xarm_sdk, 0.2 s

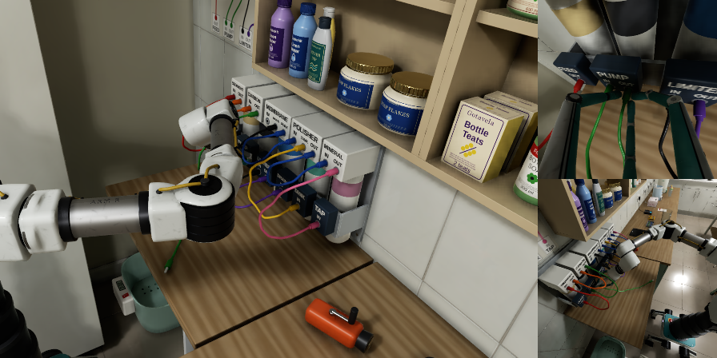R 734 53 109, 64 32 -69, -13 -85 -52, 16, tips 0 -19 198, 11 9 198, -3 10 194. Base. Camera 126 -898 780, 51 67 -54, 82 -57 8
arm.set_servo_cartesian([733.6, 53.3, 108.8, -143.3, -30.0, -29.5])
arm.set_gripper_position(78)
arm.move_thumb(0.0, -18.6, 197.8)
arm.move_index(11.1, 8.8, 197.8)
arm.move_middle(-2.7, 10.2, 194.2)
base.move(0.0, 0.0, 0.0)

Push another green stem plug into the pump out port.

arm.set_servo_cartesian([731.8, 52.6, 109.8, -143.3, -30.1, -29.5])
arm.set_gripper_position(72)
arm.move_thumb(0.0, -16.4, 197.6)
arm.move_index(11.3, 9.1, 197.7)
arm.move_middle(-3.1, 10.1, 194.2)
base.move(-0.1, 0.1, 0.0)
